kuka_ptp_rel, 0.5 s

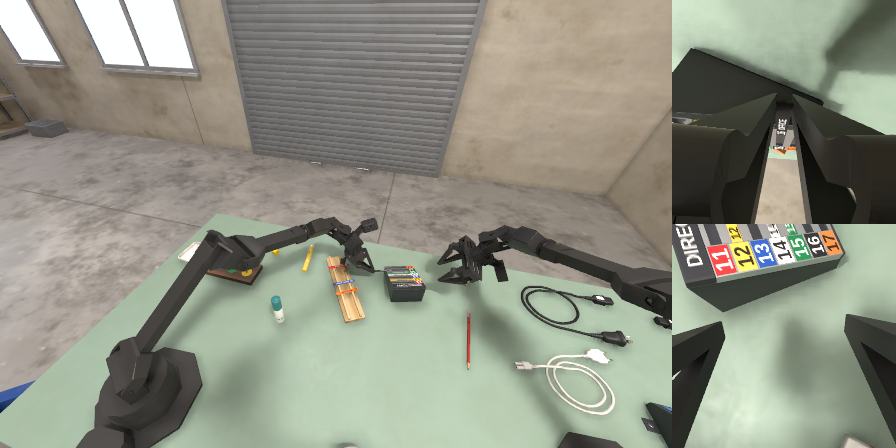R joints 20 24 91 40 56 96, 490 -197 85, 5 58 -81, 99 -10 -2, 66. L joints 35 52 54 48 61 -54, 500 6 42, -11 -71 -70, 91 21 -36, 8. Camera -76 16 680, 77 15 -63, 19 -98 0

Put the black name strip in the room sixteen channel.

L: PTP_REL {A1 1.97, A2 7.33, A3 -14.45, A4 -3.16, A5 3.60, A6 7.47}
L: GRIP(3.6)
